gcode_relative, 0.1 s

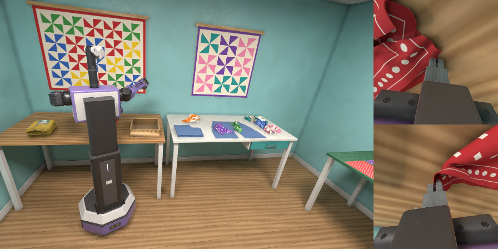R 417 -254 97, 17 2 -98, -11 99 0, 3. L 519 -14 14, -9 -3 -100, 93 36 -10, 1. Base. Camera -1500 233 881, 73 -55 -39, -57 -82 9

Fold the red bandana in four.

T1 G91 G1 X0.0 Y0.0 Z0.0 A0.0 B0.0 C0.0 S5.2
T2 G91 G1 X0.0 Y0.0 Z0.0 A0.0 B0.0 C0.0 S1.3
